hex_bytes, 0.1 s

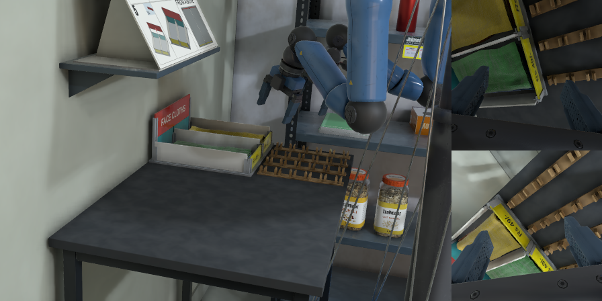R 284 399 1839, -25 94 24, 68 34 -65, 94. L 163 399 1713, -25 94 24, 68 34 -65, 94. Base. Camera 1395, 2 30 96, 100 -6 0

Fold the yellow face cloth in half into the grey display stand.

done
